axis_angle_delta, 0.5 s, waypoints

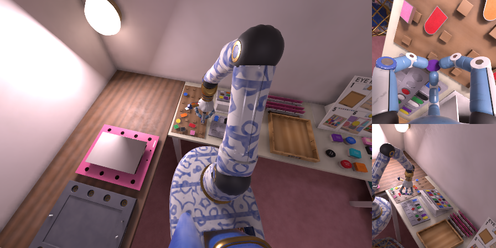R 408 9 41, -22 6 -97, 93 -29 -22, 21, tips 0 -20 132, 16 9 132, -15 8 132. Base. Camera 6 146 720, 49 -4 -87, -9 -100 0

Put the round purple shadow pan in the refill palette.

position: -3.6 -8.0 -0.6; rotation: -0.28 -0.96 0.00 8.4; gripper: 0.6; thumb: 0.0 0.4 -0.2; index: -0.6 -0.4 -0.3; middle: 0.6 -0.4 -0.4
base: 0.0 0.0 0.0
